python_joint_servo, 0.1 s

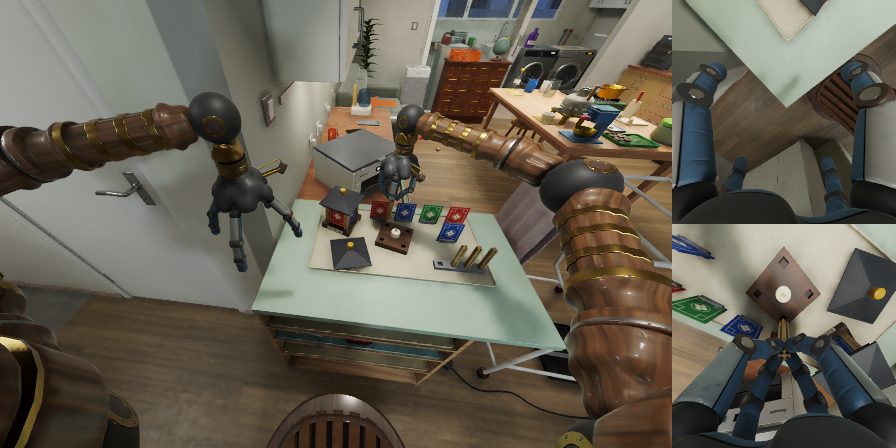R joints 31 93 -90 75 93 -91 -26, 815 -184 192, -1 0 -100, 35 94 0, 9, tips 0 -14 178, 14 0 178, 0 15 178, -14 0 178. L joints 60 98 -76 129 105 -96 160, 514 233 295, 0 0 -100, 0 -100 0, 195, tips 0 110 179, 110 0 179, 0 -110 179, -110 0 179. Torso joints 255. Base. Camera 119 6 723, 71 3 -71, 5 -100 0
right.servo_j([0.550, 1.615, -1.573, 1.307, 1.616, -1.580, -0.458])
right.gripper.move(0.009)
right.move_thumb(0.000, -0.014, 0.178)
right.move_index(0.014, 0.000, 0.178)
right.move_middle(0.000, 0.015, 0.178)
right.move_ring(-0.014, 0.000, 0.178)
left.servo_j([1.052, 1.718, -1.322, 2.250, 1.840, -1.669, 2.799])
left.gripper.move(0.195)
left.move_thumb(0.000, 0.110, 0.179)
left.move_index(0.110, 0.000, 0.179)
left.move_middle(0.000, -0.110, 0.179)
left.move_ring(-0.110, 0.000, 0.179)
torso.move(0.255)
base.move(0.000, 0.000, 0.000)

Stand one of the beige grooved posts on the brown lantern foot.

right.servo_j([0.550, 1.594, -1.582, 1.313, 1.590, -1.557, -0.441])
right.gripper.move(0.000)
right.move_thumb(0.000, 0.013, 0.159)
right.move_index(-0.023, 0.000, 0.149)
right.move_middle(0.000, -0.024, 0.148)
right.move_ring(0.023, 0.000, 0.148)
left.servo_j([1.053, 1.720, -1.317, 2.249, 1.844, -1.671, 2.798])
base.move(0.000, 0.000, 0.001)
